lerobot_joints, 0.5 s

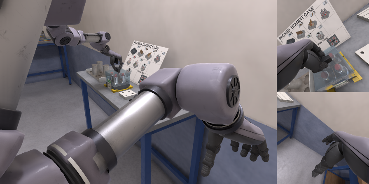R joints -38 21 141 6 -65 18, 283 -312 196, 0 0 -100, 100 0 0, 96, tips 15 -12 123, 26 105 124, 5 106 125, -16 106 122, -40 102 103. L joints 18 46 56 66 -48 -33, 499 644 131, 5 -3 -100, -100 0 -5, 10, tips 15 -35 124, 22 -59 126, 5 -59 125, -12 -43 55, -28 -41 51. Torso joints 660. Base. Camera -48 -494 501, 49 78 -40, 85 -53 -1
{"right_j1.pos": -38.3, "right_j2.pos": 21.3, "right_j3.pos": 141.2, "right_j4.pos": 5.8, "right_j5.pos": -65.1, "right_j6.pos": 18.1, "right_grip.pos": 100, "right_thumb_x.pos": 15.0, "right_thumb_y.pos": -12.0, "right_thumb_z.pos": 123.1, "right_index_x.pos": 25.9, "right_index_y.pos": 105.4, "right_index_z.pos": 124.4, "right_middle_x.pos": 5.0, "right_middle_y.pos": 106.3, "right_middle_z.pos": 125.3, "right_ring_x.pos": -16.1, "right_ring_y.pos": 106.2, "right_ring_z.pos": 121.7, "right_little_x.pos": -39.7, "right_little_y.pos": 102.0, "right_little_z.pos": 103.2, "left_j1.pos": 17.6, "left_j2.pos": 45.9, "left_j3.pos": 55.8, "left_j4.pos": 65.7, "left_j5.pos": -48.1, "left_j6.pos": -33.3, "left_grip.pos": 10, "left_thumb_x.pos": 15.1, "left_thumb_y.pos": -34.6, "left_thumb_z.pos": 123.8, "left_index_x.pos": 21.5, "left_index_y.pos": -59.1, "left_index_z.pos": 125.7, "left_middle_x.pos": 5.0, "left_middle_y.pos": -59.4, "left_middle_z.pos": 124.8, "left_ring_x.pos": -11.8, "left_ring_y.pos": -43.0, "left_ring_z.pos": 55.4, "left_little_x.pos": -27.8, "left_little_y.pos": -40.6, "left_little_z.pos": 50.7, "t1.pos": 659.9, "forward.pos": 0.0, "left.pos": 0.0, "turn_left.pos": 0.0}

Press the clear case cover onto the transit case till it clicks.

{"right_j1.pos": -38.7, "right_j2.pos": 22.0, "right_j3.pos": 141.2, "right_j4.pos": 5.9, "right_j5.pos": -64.7, "right_j6.pos": 18.8, "right_grip.pos": 100, "right_thumb_x.pos": 15.0, "right_thumb_y.pos": -12.0, "right_thumb_z.pos": 123.1, "right_index_x.pos": 25.9, "right_index_y.pos": 105.4, "right_index_z.pos": 124.4, "right_middle_x.pos": 5.0, "right_middle_y.pos": 106.3, "right_middle_z.pos": 125.3, "right_ring_x.pos": -16.1, "right_ring_y.pos": 106.2, "right_ring_z.pos": 121.8, "right_little_x.pos": -39.7, "right_little_y.pos": 102.0, "right_little_z.pos": 103.2, "left_j1.pos": 17.4, "left_j2.pos": 44.8, "left_j3.pos": 54.3, "left_j4.pos": 65.9, "left_j5.pos": -47.2, "left_j6.pos": -34.7, "left_grip.pos": 0, "left_thumb_x.pos": 21.4, "left_thumb_y.pos": -70.7, "left_thumb_z.pos": 105.8, "left_index_x.pos": 19.5, "left_index_y.pos": -37.1, "left_index_z.pos": 115.7, "left_middle_x.pos": 5.0, "left_middle_y.pos": -43.3, "left_middle_z.pos": 116.0, "left_ring_x.pos": -11.6, "left_ring_y.pos": -42.2, "left_ring_z.pos": 55.9, "left_little_x.pos": -27.7, "left_little_y.pos": -40.7, "left_little_z.pos": 50.7, "t1.pos": 659.7, "forward.pos": 0.0, "left.pos": 0.1, "turn_left.pos": 0.0}
